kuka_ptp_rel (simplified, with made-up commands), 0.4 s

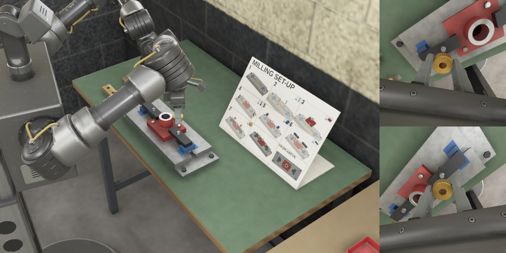R joints 118 -1 -112 94 -66 26 -159, 497 -8 148, 0 0 -100, -28 -96 0, 33. L joints 117 22 -109 118 -71 18 157, 455 152 143, 0 0 -100, -47 -88 0, 33. Torso joints 696. Base. Camera 108 -1228 1163, 26 73 -64, 94 -34 -1

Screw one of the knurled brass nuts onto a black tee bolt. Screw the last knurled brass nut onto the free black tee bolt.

R: PTP_REL {A1 -0.40, A2 -0.42, A3 -0.06, A4 -0.08, A5 0.14, A6 -0.40, A7 0.34}
R: GRIP(0.0)
L: PTP_REL {A1 0.00, A2 0.19, A3 -0.02, A4 0.14, A5 0.03, A6 -0.06, A7 -0.04}
L: GRIP(0.0)
